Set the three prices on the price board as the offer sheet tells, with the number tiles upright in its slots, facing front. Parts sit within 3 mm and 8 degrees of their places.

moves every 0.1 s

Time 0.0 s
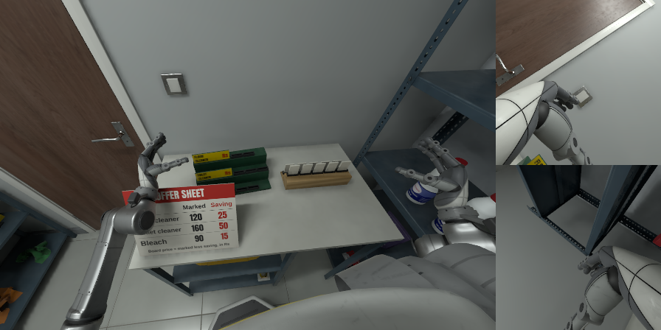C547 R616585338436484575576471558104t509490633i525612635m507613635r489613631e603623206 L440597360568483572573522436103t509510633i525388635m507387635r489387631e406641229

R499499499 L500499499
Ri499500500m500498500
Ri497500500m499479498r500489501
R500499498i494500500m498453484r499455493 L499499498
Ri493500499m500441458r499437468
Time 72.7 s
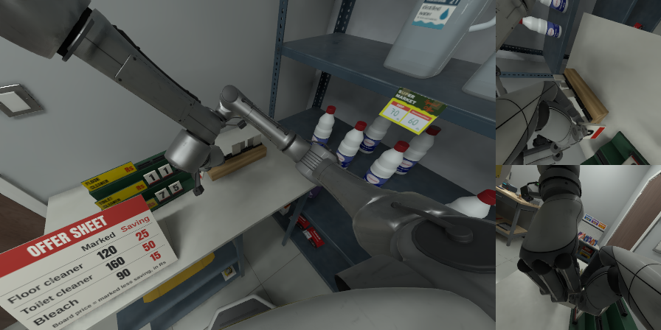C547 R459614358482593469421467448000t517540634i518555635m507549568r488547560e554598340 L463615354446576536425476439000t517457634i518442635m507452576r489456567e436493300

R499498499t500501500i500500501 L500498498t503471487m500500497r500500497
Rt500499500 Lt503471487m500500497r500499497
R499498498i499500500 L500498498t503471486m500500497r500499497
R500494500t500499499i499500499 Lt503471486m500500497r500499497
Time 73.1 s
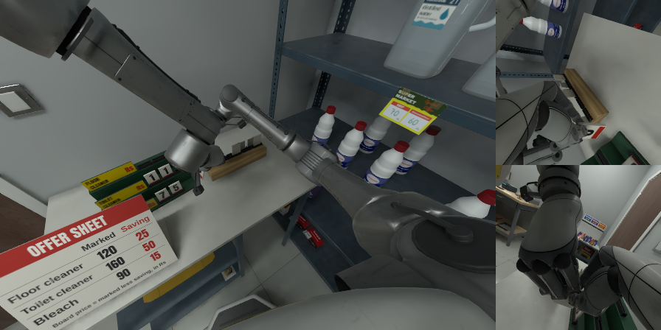C547 R459613358481593469421467448000t516537634i518556636m507549568r488547560e554598341 L463614354446576536425476439000t517457634i518442635m507452572r489455563e436492300

R502488502i499501499 Lt503471487m500500497
R506486508500503499500t500497500i499507499m500500501 L498502498t503471487m500500497r500499498
R510489515499508498500t499492500i498516498m500499506r500498505 L496508497t503472487m500499498
R515495524498515497500t498490500i497524497m500498508r500499505 L490512501502495500500t503472487r500498499
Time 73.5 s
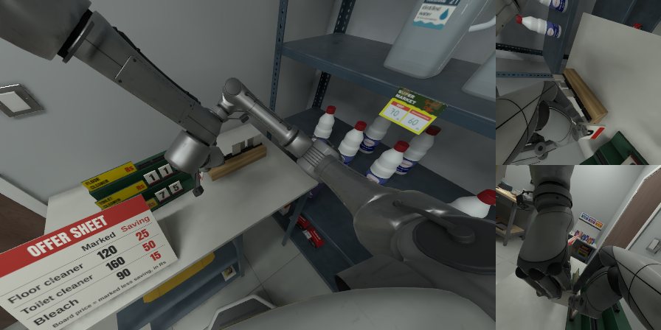C547 R462609363481593470418468453005t516534634i517561635m507548569r488546561e556595342 L463616354446576536425476439000t517457634i518442635m507452568r489454561e435494301

R520501531497524495500t499494500i499514499m500499504r501499506 L485511509504486499500t503471487
R523504534497530494500i500503501m500498504r501499506 L481507516505478497500t503471487
R523504532497532493500t500502501i501495502m500500505 L480503519506472496500t503471487
R521504529497532493500i500496501r500498504 L480500520507469496500t503471487
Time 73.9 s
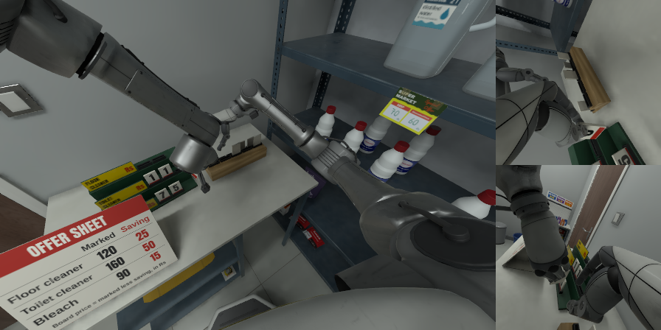C547 R471610377478594473404475491016t515528634i516574635m507546576r489544569e568596340 L455619359440576524446483418000t517457634i518442635m507451568r489453560e433500304

R519504528497532493500m500501504r500499502 L480498519507468496500t503471487
R518504528497532493500 L481497519507467497500t503471487
R518504528497532493500i500499500 L482497519508468497500t503471487
R519505529497532493500 L482497519508468496500t503471487
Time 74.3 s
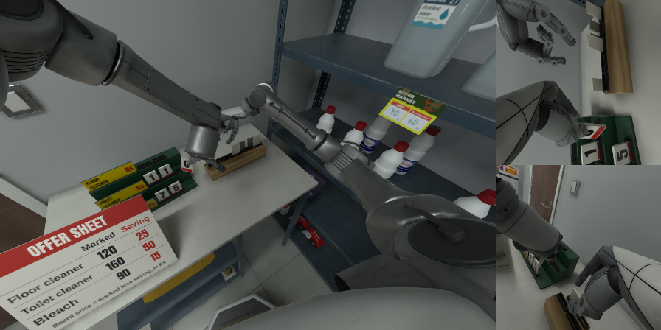C547 R479612390477595479408486537014t515530635i516573635m507547580r489543571e577597338 L447619367438579502490495401000t517457634i518442635m507451568r489453560e434507308

R519506530497532493500 L481498519508468496500t503471487
R519508530497532494500 L479500519507468496500t503471487
R518512530497529494500 L478502519507468496500t503471487
R514516524498523494500 L477505518507470497500t503471487
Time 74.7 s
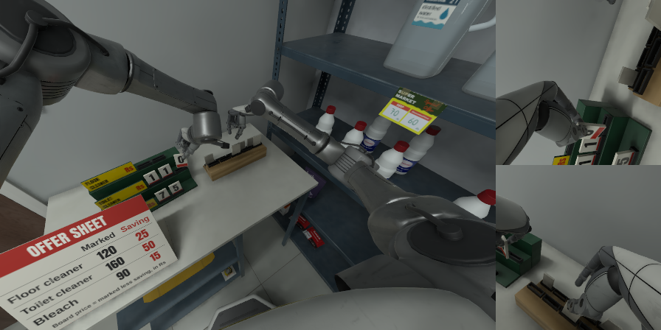C547 R487615402476596483430495571014t515529635i516572636m507547580r489543571e578597337 L440619374446583484532503405000t517457634i518442635m507451568r489453560e433517311

R507519513499516496500 L477509517507472497500t503471487
R503515504500509498500 L481513512505479498500t503471487e495539508
R501507500 L488515506503488499500t503471487e494535506
R499501498 L494513501502495500500t503471487e497524503
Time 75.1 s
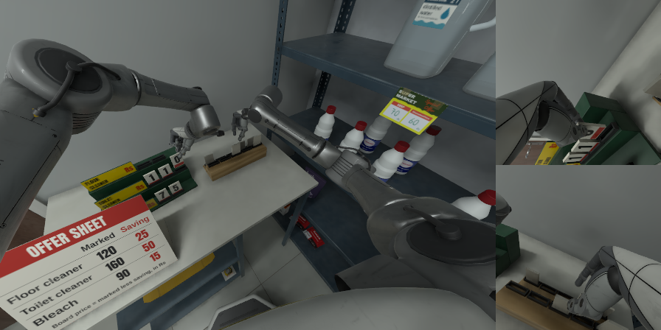C547 R490622408477596486446500584014t515529635i516572636m507547580r489543571e577600335 L432625381458586472565507425000t517457634i518442635m507451568r489453560e432531314

Lt503471487e500513502
Lt503471487
Lt503471487
Lt503471487
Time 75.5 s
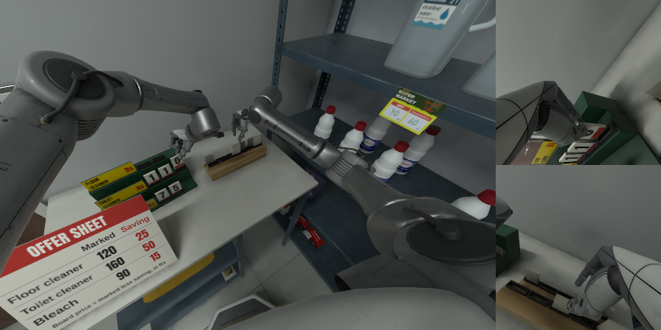C547 R490622408478596486446500584014t515529635i516572636m507547580r489543571e577600336 L431627381458587473566508425000t517457634i518442635m507451568r489453560e431533315

L499500499499502499500t503471487
L498501498498503497500t503471487
L498502497498503496500t503471487
L498502497t503471487
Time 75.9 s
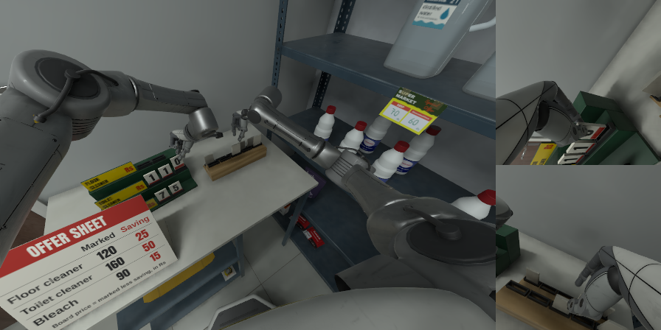C547 R490622408478596486446500584014t515529635i516572636m507547580r489543571e577600336 L431628381460587472564505423000t517457634i518442635m507451568r489453560e429533314

L499501498t503471487
Lt503471487
Lt503471487
Lt503471487
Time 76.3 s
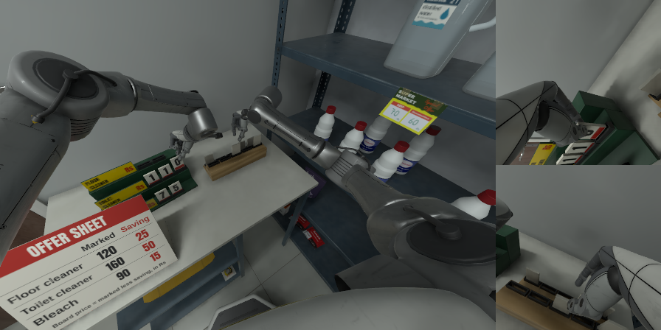C547 R490622408478596486446500584014t515529635i516572636m507547580r489543571e577600336 L431628381460587472563504423000t517457634i518442635m507451568r489453560e429533314

Lt503471487
R499502498500500499500t501505500i500496500 L499500498t503471487
R500510498t501506500i500495500 L500501498501499499500t503471487
R500518498t501506500i500494500 L500502498t503471487
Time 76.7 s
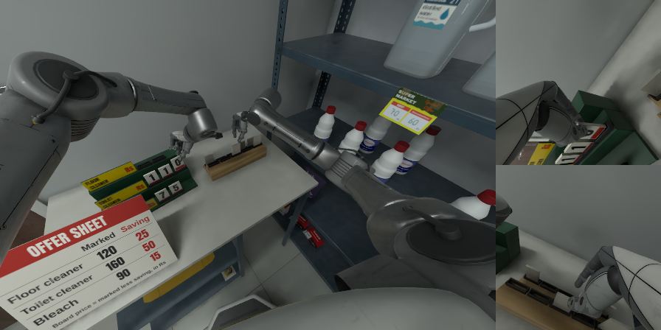C547 R490625408479597486446500584007t516534635i516568636m507547580r489543571e577601335 L431629381461588472564504423000t517457634i518442635m507451568r489453560e429533314

R500523498t501506500i501494500 L499503498t503471487
R500522498t501505500i501494500 L499506498t503471487
R500517498t501505500i501494500 L499509498t503471487
R499510498500501500500t501505500i501494500 L500507499t503471487
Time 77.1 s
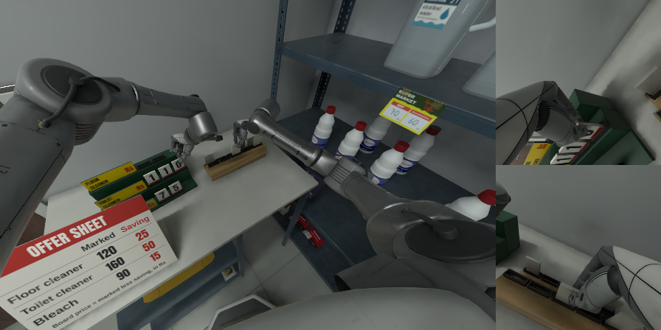C547 R490634408479597486446500584000t517540635i517562636m507547580r489543571e577605333 L431632381461588472564504423000t517457634i518442635m507451568r489453560e429536315

Rt501505500i501494500 Lt503471487
Rt500502499i500497499 L499501498t503471487
Rt501512495i502488495m500500498r500500499 Lt503471487
Rt503523490i504478489m500500496r500500497 Lt502471487
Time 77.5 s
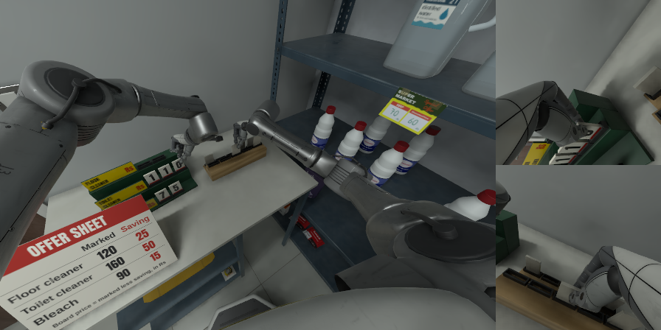C547 R490635408478597486446500584000t517542634i518559635m507547579r489543571e576605333 L431632381461588472564504423000t517457634i518442635m507451568r489453560e429536315

Rt503530486i505472485 Lt502471487
R500499499t503529487m500500496r500500497 Lt502471487
Rt503529487i505473486m500500497r500500497 Lt502471487
Rt503528487m500500497r500500497 Lt502471487
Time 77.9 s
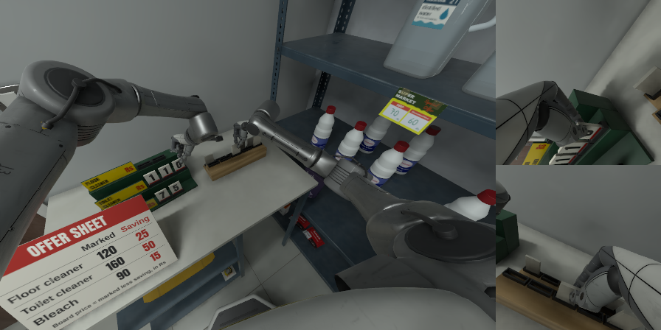C547 R490635408478597486446500584000t517543634i518558635m507547575r489544566e576605333 L431632381461588472564504423000t517457634i518442635m507451568r489453560e429536315

Rt503528487m500500497r500500497 Lt502471487
Rt503528487m500500497r500501497 Lt502471487
Rt503528487m500500497r500501497 Lt501485494i503514494
Rt503528487m500500497r500501497 Lt500501500i500501500
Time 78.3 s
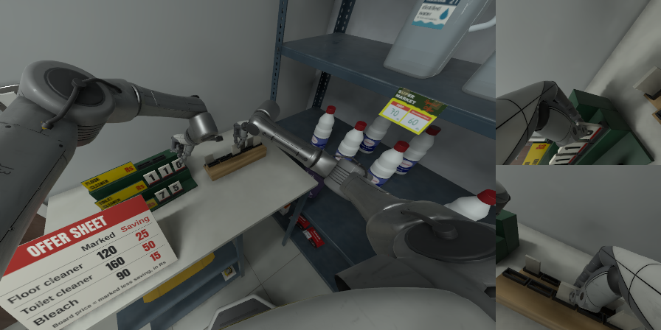C547 R490635408478597486446500584000t517543634i519558635m507547571r489544563e576605332 L431632381461588472564504423000t517457634i518441635m507451568r489453560e429536315

Rt503528487m500501497 Li500499500
Rt503528487r500501498
Rt503528487m500501498 Lt500500499
Rt503528487r499502499 Lt500501500i500499500
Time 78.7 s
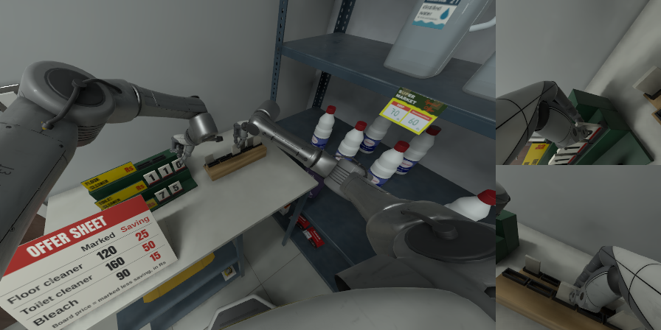C547 R490635408478597486446500584000t517543634i519558635m507548568r489546560e577605332 L431633381461588472564504423000t517460634i518439635m507451568r489453560e429537315

R499497498t503528487 L499497498t499505500i499495500m500500501
R499495498t503528487 L499495498t498509500i498490500m500499504r500502505
R499491499t503528487 L500489498t498511500i498488500m500502507
R499487499t504528487 L500481497t498511500i499488500m500504506r500501506
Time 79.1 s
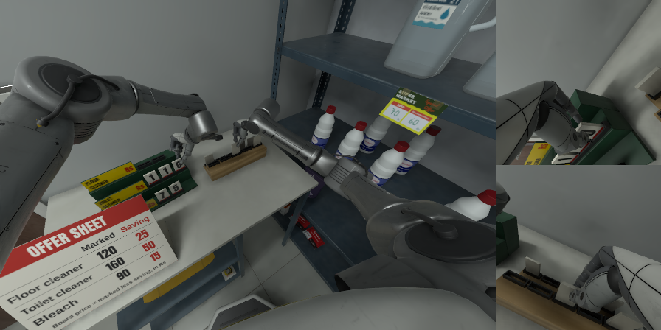C547 R490633408478597486446500584000t517543634i519558635m507548568r488547560e577605333 L431630380461588472564504423012t515469634i516429635m507452574r489455565e429535314

R497484494501497500500t504528487 L505475493500504500500i500493500m500502506r500501506
R493484487501492501500t504528487 L513475486499511501500m500500505r500501505
R486485479502484503500t504528487 L519477480499518502500r500502504
R479487471503475505500t504528487 L523480476499525503500r500501502
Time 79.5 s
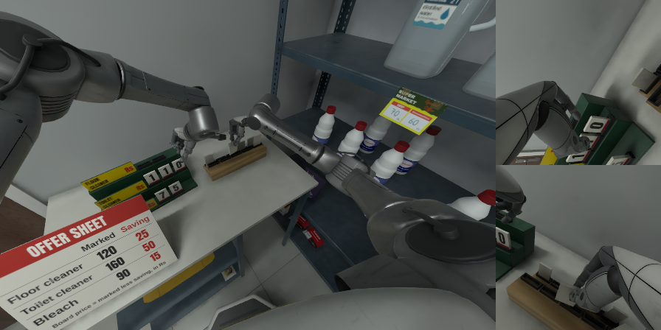C547 R486627402478596485433496574000t517543634i519558635m507548568r488547560e578603334 L437620375455587480547505412020t514475634i516424635m507453579r489457570e427522312

R475490467503470506500t504528487 L524483476499530503500
R474491468503468507500t504528487 L522486476499532503500
R475492470503466507500t504528487 L520487477499531503500
R476492471503466507500t504528487 L519488478498531502500
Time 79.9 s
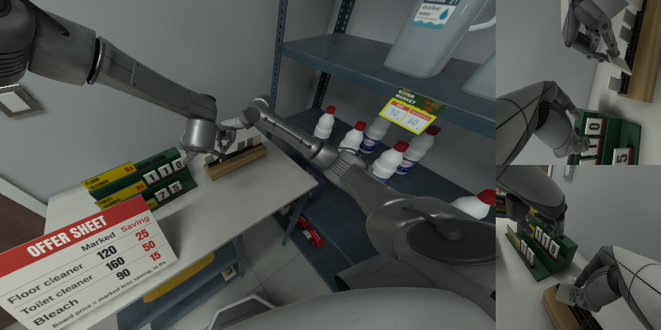C547 R475624389478595479407486534000t517543634i519558635m507548568r488547560e576600336 L447614367446584504501505400020t514475634i516424635m507453579r489457571e427508307

R477492471503466508500t504528487 L519488478498531502500m500500501
R477492470503466507500t504528487 L518488478499531503500
R476491469503466507500t504528487 L519488478499532503500
R476491468503466507500t504528487 L518488478499531502500
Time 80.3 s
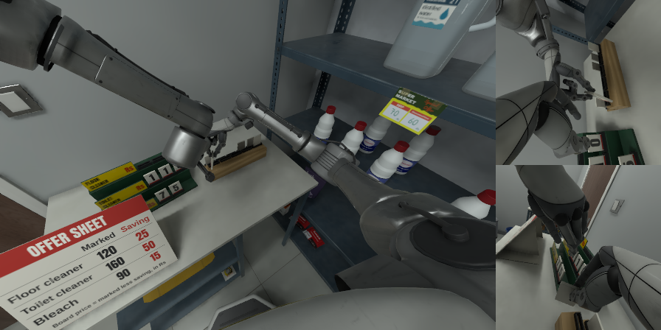C547 R466620376480594474404475485000t517543634i519558635m507548568r488547560e566597340 L455609359450582528455502411020t514475634i516424635m507453580r489457571e423498301

R476490465503468507500t504528487 L518488477499531502500
R478488462502470506500t504528487 L520488477499531503500
R484487465502477504500t504528487 L521487477499529503500
R493487472501487502500t504528487 L521487478499526502500
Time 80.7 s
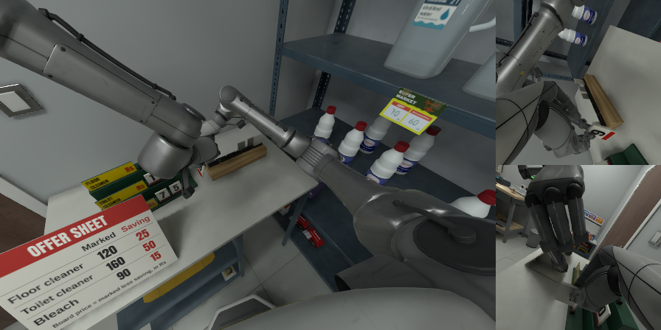C547 R459616362483594471419470450000t517543634i519558635m507548568r488547560e555595342 L465604350463580547421499439020t514475634i516424635m507453580r489457571e419490295

R499490481t504528487 L518492483499519501500
R501495491t504528487 L512498491499510500500
Rt504528487 L506502497e504501502
Rt504528487 Le504501502
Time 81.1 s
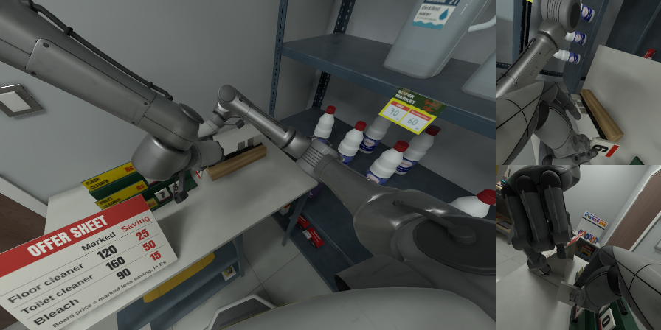C547 R458614359484594470420470448000t517543634i519558635m507548568r488547560e555595342 L469603347469580551413498450020t514475634i516424635m507453580r489457571e417488293

Rt504528487 L500500500500500500500
Rt504528487
Rt504528487
R500499498t504528487 L498503500499498503500t501496500i500504500
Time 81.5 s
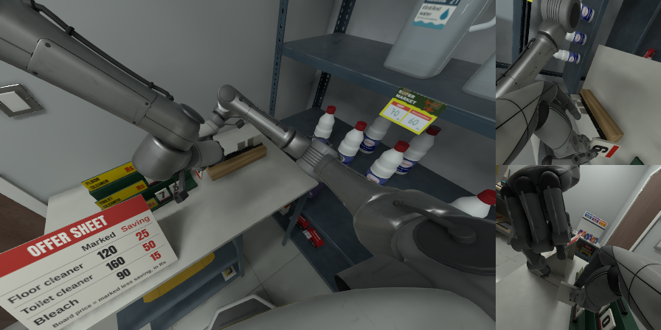C547 R458614359484594470420470448000t517543634i519558635m507548568r488547560e555595342 L469603347468580550413497450020t514475634i516424635m507453580r489457571e418488293

Rt504528487 L494510505496495507500t501494500i500505500
Rt504528487 L491517510494492511500i500505500
L489521512493491513500t501495500i500505500
L489520511495493511500t501496500i500505500
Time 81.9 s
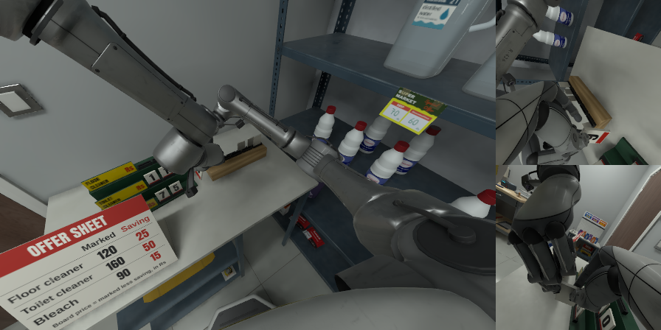C547 R458614359484594470420470448000t517543634i519558635m507548568r488547560e554595342 L464611351451578539421479442010t515468634i517430636m507453580r489457571e435487296

L490516507t500496500i500505500
L492510503t501496500i501506500
L494503500t501496500i501506500
Lt501496500i501506500
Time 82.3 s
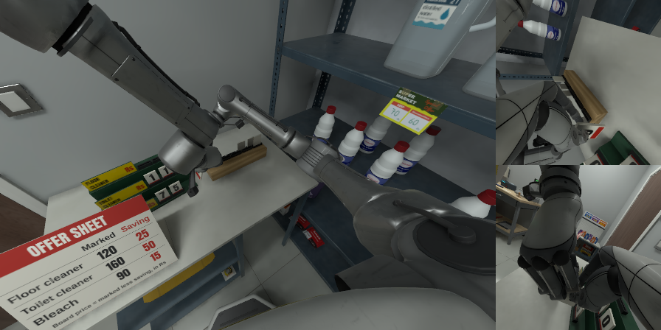C547 R458614359484594470420470448000t517543634i519558635m507548568r488547560e555595342 L462615353448577537423477441002t516463634i517437636m507453580r489457571e439490299

L500499499t500496500i500506500
Lt500496500i500506500
Lt501496500i501506499
Lt501495500i500501499
